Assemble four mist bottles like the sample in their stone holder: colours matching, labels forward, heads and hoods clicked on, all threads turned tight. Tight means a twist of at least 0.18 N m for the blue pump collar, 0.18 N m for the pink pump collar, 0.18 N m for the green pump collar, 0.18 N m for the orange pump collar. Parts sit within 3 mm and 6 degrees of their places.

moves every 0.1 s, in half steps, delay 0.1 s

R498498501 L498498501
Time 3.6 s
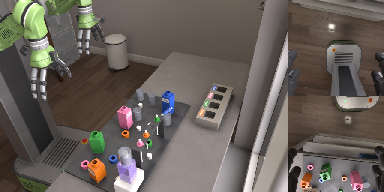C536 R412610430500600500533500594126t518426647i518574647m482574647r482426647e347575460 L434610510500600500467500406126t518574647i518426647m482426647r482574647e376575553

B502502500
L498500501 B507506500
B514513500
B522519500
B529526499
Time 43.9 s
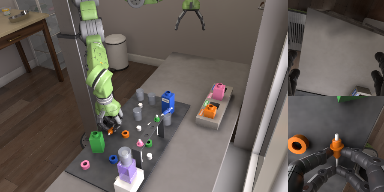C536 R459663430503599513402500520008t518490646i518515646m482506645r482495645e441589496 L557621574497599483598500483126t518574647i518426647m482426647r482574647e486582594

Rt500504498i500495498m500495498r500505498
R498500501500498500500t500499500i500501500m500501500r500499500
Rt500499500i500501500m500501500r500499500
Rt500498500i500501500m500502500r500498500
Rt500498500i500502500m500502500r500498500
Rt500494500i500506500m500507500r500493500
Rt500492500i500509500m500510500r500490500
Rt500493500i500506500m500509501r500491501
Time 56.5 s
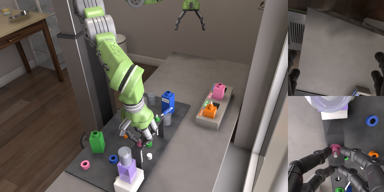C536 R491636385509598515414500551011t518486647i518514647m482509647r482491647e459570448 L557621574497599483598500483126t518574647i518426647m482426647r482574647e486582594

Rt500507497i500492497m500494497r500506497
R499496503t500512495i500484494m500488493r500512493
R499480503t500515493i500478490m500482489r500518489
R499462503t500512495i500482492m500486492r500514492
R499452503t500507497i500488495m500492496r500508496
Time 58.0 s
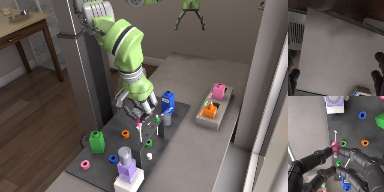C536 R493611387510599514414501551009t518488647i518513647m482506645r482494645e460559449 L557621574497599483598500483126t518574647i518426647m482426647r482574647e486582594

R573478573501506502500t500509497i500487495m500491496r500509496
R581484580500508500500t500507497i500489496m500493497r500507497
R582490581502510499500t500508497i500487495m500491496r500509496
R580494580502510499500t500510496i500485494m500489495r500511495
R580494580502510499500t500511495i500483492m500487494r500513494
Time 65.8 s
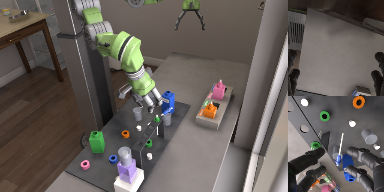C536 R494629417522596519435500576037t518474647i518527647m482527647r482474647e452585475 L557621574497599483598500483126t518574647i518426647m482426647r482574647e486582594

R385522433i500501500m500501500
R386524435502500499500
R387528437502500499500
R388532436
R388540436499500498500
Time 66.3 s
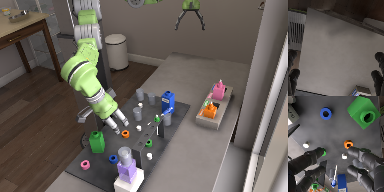C536 R466635399525594521435500576039t518472647i518528647m482528647r482472647e444582464 L557621574497599483598500483126t518574647i518426647m482426647r482574647e486582594

R395546439
R403556447500500500500
R423560459500500500500
R451560474
R476546488
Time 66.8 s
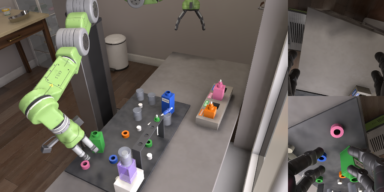C536 R442649386527593524435499576039t518472647i518528647m482528647r482472647e434578448 L557621574497599483598500483126t518574647i518426647m482426647r482574647e486582594

R492522497
hold
hold
hold
hold
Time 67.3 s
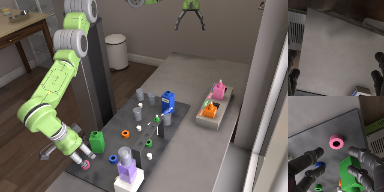C536 R440654384526594522435500576039t518472647i518528647m482528647r482472647e432579445 L557621574497599483598500483126t518574647i518426647m482426647r482574647e486582594

R500518504499508498500
R505536509499514498500t500503500i500497500m500497500r500504500
R505542511500512500500t500509500i500491500m500491500r500509500
R505530506498506501500t500507500i500494500m500494500r500506500
R503516505t500505499i500492498m500493498r500508498
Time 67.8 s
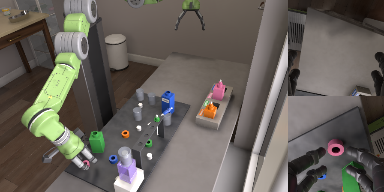C536 R441661385528594521441500580029t518478647i518523647m482523647r482477647e432581447 L557621574497599483598500483126t518574647i518426647m482426647r482574647e486582594

R500506504t500509497i500485495m500486495r500515495
Rt500514494i500479492m500480492r500521492
Rt500514495i500481493m500484494r500516494
Rt500515495i500481493m500491497
hold
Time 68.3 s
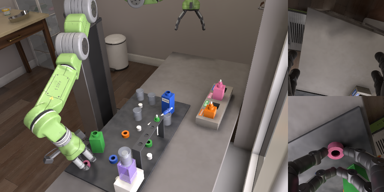C536 R442662386528594520441500581022t518481646i518519646m482506641r482494642e433582447 L557621574497599483598500483126t518574647i518426647m482426647r482574647e486582594

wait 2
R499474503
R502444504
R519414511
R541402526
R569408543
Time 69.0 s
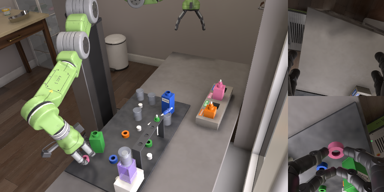C536 R443653386528594519441501581022t518481646i518520646m482506641r482494642e433582450 L557621574497599483598500483126t518574647i518426647m482426647r482574647e486582594

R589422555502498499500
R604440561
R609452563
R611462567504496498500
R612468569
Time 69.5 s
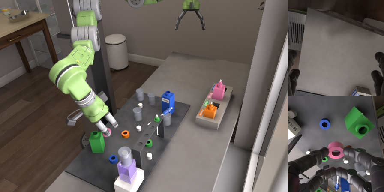C536 R465634399527594519441501580022t518481646i518520646m482506641r482494642e442583464 L557621574497599483598500483126t518574647i518426647m482426647r482574647e486582594

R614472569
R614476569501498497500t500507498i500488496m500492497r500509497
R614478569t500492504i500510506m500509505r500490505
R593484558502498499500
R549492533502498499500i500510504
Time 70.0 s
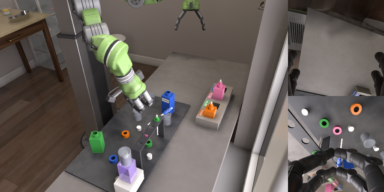C536 R494628417527594520439501579000t518491644i518505642m482507643r482493643e450586474 L557621574497599483598500483126t518574647i518426647m482426647r482574647e486582594

hold
R498498501
R498498501500500500500t500498500i500502500m500502500r500498500
R504488512497492504500t500493500i500507500m500508500r500493500
R512472523496478505500t500488500i500513500m500513500r500488500
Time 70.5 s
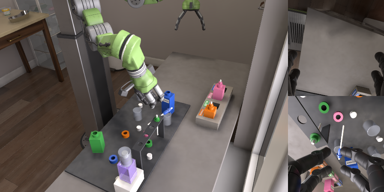C536 R501627421527594521438500579015t518484646i518515646m482515646r482484647e452587476 L557621574497599483598500483126t518574647i518426647m482426647r482574647e486582594

R523472544490460507500t500487500i500514500m500514500r500487500
R536484565486444512500
R542498577480430515500
R545508583477420512500
R543518584476418510500e503492550 Le500502500
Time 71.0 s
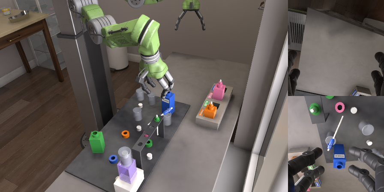C536 R507623433511598518413501549044t518469646i518530646m482530646r482470647e455581481 L557621574497599483598500483126t518574647i518426647m482426647r482574647e486582594

R539526581476420506500
R531536565480436501500
R521542545487456500500i500499500m500499500r500501500
R510532524493476499500t500502500i500497500m500497500r500503500
Rt500500501i500499500m500500501r500501500
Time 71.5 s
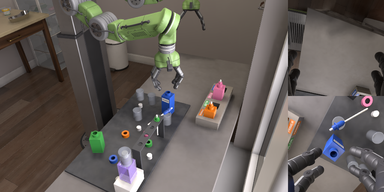C536 R516631450499600501401499489045t518469646i518531646m482531646r482470647e454583493 L557621575497599483598500483126t518574647i518426647m482426647r482574647e486582594

R498502501501498497500t500502500i500496500m500497500r500504500
Rt500508498i500489497m500489497r500512497
Rt500501500i500499500m500499500r500499500
Ri500503501r500496501
hold
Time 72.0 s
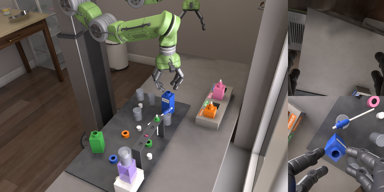C536 R517633451500600500401500485032t518475646i518523645m482524645r482478645e453584493 L557621574497599483598500483126t518574647i518426647m482426647r482574647e486582594

Rt500499500
Ri500501500m500501500
R500510500
R500528500
R498540501500502500500
R498544501t500501500i500499500m500498500r500502500
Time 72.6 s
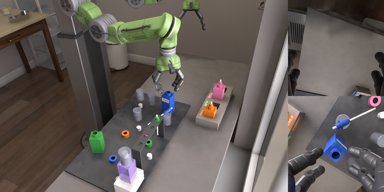C536 R517636451500600500401500485041t518471646i518528647m482529647r482471647e453585493 L557621574497599483598500483126t518574647i518426647m482426647r482574647e486582594

R497540499t500506500i500493500m500493500r500508500
R499532498t500512500i500488500m500488500r500513500
R500518500t500512500i500488500m500488500r500513500
Rt500511500i500489500m500489500r500506500
Rt500501500i500497499m500496499r500504499
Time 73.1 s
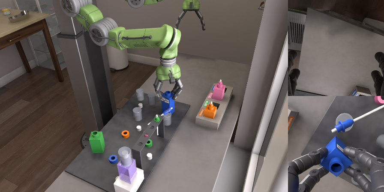C536 R517645451500600500401500486022t518481647i518520647m482520647r482481647e453589494 L557621574497599483598500483126t518574647i518426647m482426647r482574647e486582594

R496502502t500507496i500487494m500487494r500513494
Rt500513493i500479489m500478489r500523489
Rt500517492i500475488m500475488r500526487
Ri500477489r500525488
Ri500477490m500477490
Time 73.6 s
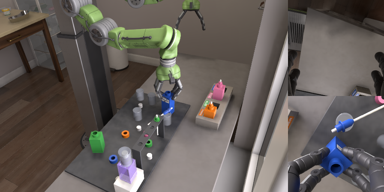C536 R517645451500600500401500486017t519483646i518517646m482517646r482483646e453589494 L557621574497599483598500483126t518574647i518426647m482426647r482574647e486582594

Rr500524489
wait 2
R501474502500506500500
R506444504500514500500
R520416508502530499500
R535400516504548500500
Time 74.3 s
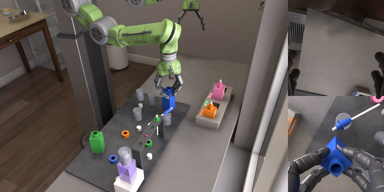C536 R518638452500600500400500493017t519483646i518517646m482517646r482483646e453587493 L557621574497599483598500483126t518574647i518426647m482426647r482574647e486582594

R552392523506566499500
R566394527506580499500
R577404532508588498500
R586416537507590496500
R595436541506588495500
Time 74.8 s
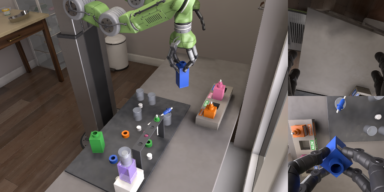C536 R534612458503600505417500555017t519483646i518517646m482517646r482483646e465577489 L557621574497599483598500483126t518574647i518426647m482426647r482574647e486582594

R603458544505584493500
R610492547505574493500
R607522546503560492500
R599552544502538495500
R589572537500518496500
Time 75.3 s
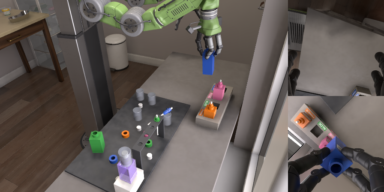C536 R562609470510599503467500594017t519483646i518517646m482517646r482483646e486578488 L557621574497599483598500483126t518574647i518426647m482426647r482574647e486582594

R573586532
R556592525
R536584517
R521566510
R506538504
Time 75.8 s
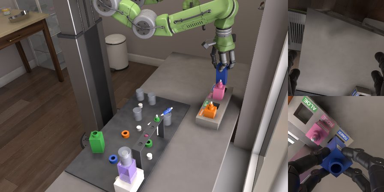C536 R578630477510599503472500596017t519483646i518517646m482517646r482483646e496582491 L557622575497599483598500483126t518574647i518426647m482426647r482574647e486582594

R500514500
hold
hold
R497500499
hold
R497504499
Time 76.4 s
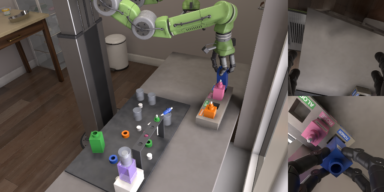C536 R578634477512599503471500596017t519483646i518517646m482517646r482483646e496583491 L557621575497599483598500483126t518574647i518426647m482426647r482574647e486582594

R497510499501498497500
R497514499
R497512499
R495506498
R493502499
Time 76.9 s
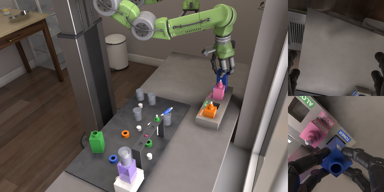C536 R578636477513599504471500596017t519483646i518517646m482517646r482483646e495584491 L557621575497599483598500483126t518574647i518426647m482426647r482574647e486582594

R495502498499500503500
R501506502498500505500
R508512503497500511500i501477490m501477489r501524489
R511518503496500513500i501477490m501477489r501524489
R511518503496500513500i501477490m501477490r501524489
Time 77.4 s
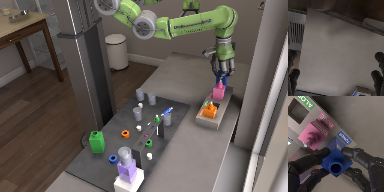C536 R578639477509600502471500596017t519483646i518517646m482517646r482483646e498582491 L557621575497599483598500483126t518574647i518426647m482426647r482574647e486582594

R509520504496500509500i501478490m501477490r501524489
R504516503498500505500i501478490m501477490r501524489
R498512501i501477490m501477490r501524489
R497506499i501477490m501477490r501524489
Ri501477490m501477490r501524489
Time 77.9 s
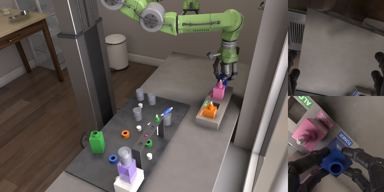C536 R581644477500600500471500596017t519483646i518517646m482517646r482483646e504576491 L557622575497599483598500483126t518574647i518426647m482426647r482574647e486582594

Ri502477490m502477490r502524489
Ri502478490m502477490r502524489
Ri502478490m502477490r502524489
Ri502477490m502477490r502524489
Rt499512495i501483493m501482493r501519492
Rt500504499i500494498m500494498r500507498
R498500501500498500500t500499500i500501500m500501500r500499500
Rt500499500i500501500r500499500
Rt500498500i500501500m500501500r500498500
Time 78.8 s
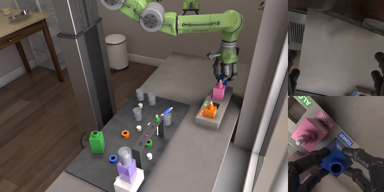C536 R581644477501600500470500595020t519483646i518519646m482519646r482482647e504576491 L557621575497599483598500483126t518574647i518426647m482426647r482574647e486582594

Rt500498500i500502500m500502500r500498500
Rt500494500i500505500m500506500r500494500
Rt499492500i500508500m500508500r500492500
R497498499
Rt500497500i500503500m500503500r500497500
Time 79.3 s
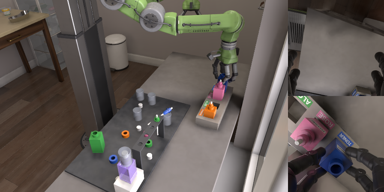C536 R581644477501600500470500595034t519474646i518525646m482525646r482475647e504576491 L557622575497599483598500483126t518574647i518426647m482426647r482574647e486582594

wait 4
R497496499
hold
hold
hold
R495472498498500501500
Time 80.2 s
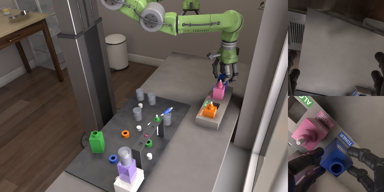C536 R581644477501600500470500595038t519473646i518527646m482527646r482473647e504576491 L557621575497599483598500483126t518574647i518426647m482426647r482574647e486582594

R488444495497500504500
R468432481496496513500
R441438465492494524500t500502500i500498500m500498500r500502500
R414452447488492538500i500496499m500496499r500505499
R397466436484488547500t500507499i500490498m500489498r500512497
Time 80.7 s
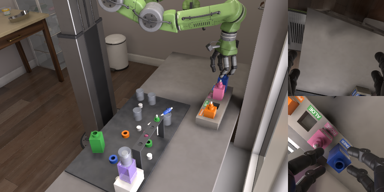C536 R574632473493600497468501595037t519473646i518527646m482527646r482473647e503575490 L557622575497599483598500483126t518574647i518426647m482426647r482574647e486582594

R390480431481486555500t500503500i500498500m500497500r500503500
R386494431477486559500t500503500i500496500m500496500r500504500
R383506430475486560500t500500501i500502501m500502501r500497501
R383516430473486557500t500503499i500496499m500495499r500505499
R387530432475488551500t500500501i500501501m500502501r500498501
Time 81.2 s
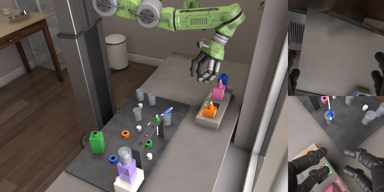C536 R546628455452585477457500590026t519478646i518521646m482520646r482480646e501570488 L557622575497599483598500483126t518574647i518426647m482426647r482574647e486582594

R394540438476488546500
R414546450482490534500
R437544465489494522500
R466528482494496510500i500501500
R487510496497498504500
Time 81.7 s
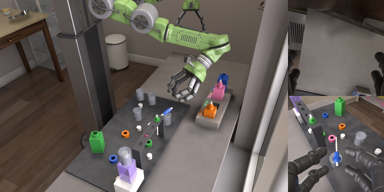C536 R523638440431559459449500586027t519478647i518521646m482522647r482479647e496576486 L557621574497599483598500483126t518574647i518426647m482426647r482574647e486582594

R496500502
hold
R497500499
R491510496
R483522493
